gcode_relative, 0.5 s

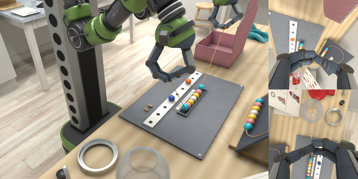R 600 -307 223, 6 -25 -97, -97 -25 0, 0, tips 0 -6 129, 12 5 130, -12 5 130. L 599 131 223, 30 -30 -91, 95 22 24, 0, tips 0 7 129, 12 -3 128, -12 -9 131. Base. Camera 805 -717 523, -49 65 -59, 80 60 0

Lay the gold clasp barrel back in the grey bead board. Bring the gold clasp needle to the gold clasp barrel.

T1 G91 G1 X-0.6 Y-0.1 Z-18.9
T2 G91 G1 X-0.3 Y-0.1 Z-19.1
